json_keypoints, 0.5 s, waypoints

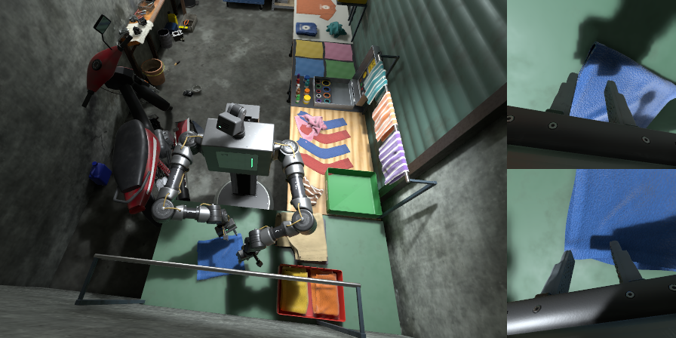R 454 -9 866, 25 29 -92, 56 -82 -10, 50. L 576 78 867, 24 -20 -95, 48 -83 30, 38. Base. Camera 769 123 2278, -48 -3 -88, -9 100 2
{"right": {"points": [424.1, -43.4, 976.7, 434.7, 20.1, 869.6, 474.1, -37.5, 862.3]}, "left": {"points": [547.4, 103.0, 980.9, 589.7, 54.4, 875.6, 562.0, 102.6, 858.2]}, "base": [0.0, 0.0, 0.000]}

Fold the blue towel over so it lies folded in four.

{"right": {"points": [394.2, 8.2, 966.8, 405.2, 61.5, 853.9, 465.9, 22.3, 864.9]}, "left": {"points": [586.1, 99.5, 974.3, 621.3, 53.0, 865.1, 608.5, 111.7, 853.2]}}
